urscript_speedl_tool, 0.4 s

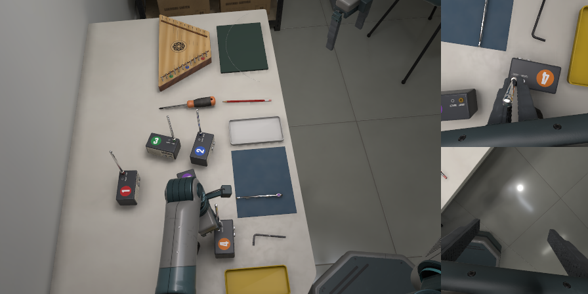R 363 914 945, 0 100 0, 77 0 64, 128. L -58 1053 373, 22 97 8, 36 0 -93, 10. Camera 1126, -4 86 51, 100 4 0

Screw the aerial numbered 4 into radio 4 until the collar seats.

speedl(in_tool([0.000, 0.000, 0.000, 0.00, 0.00, 0.00]), a=5) # right
rq_move(0) # right
speedl(in_tool([0.007, -0.014, 0.002, -0.51, -0.01, 2.12]), a=5) # left
rq_move(255) # left
